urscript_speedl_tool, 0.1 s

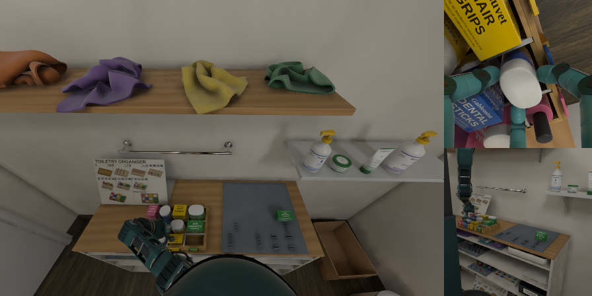R -316 859 237, -11 99 0, -80 -9 -59, 45, tips 0 -31 152, 28 16 152, -27 15 152. Base. Head 8 44. Camera 924, 0 69 72, 100 0 0

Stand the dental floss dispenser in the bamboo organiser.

speedl(in_tool([0.000, 0.000, 0.000, 0.00, 0.00, 0.00]), a=5)
rq_move(173)
set_thumb([0.000, 0.000, 0.000])
set_index([0.000, 0.000, 0.000])
set_middle([0.000, 0.000, 0.000])
set_base([0.000, 0.000, 0.00])
set_head([0.00, 0.00])
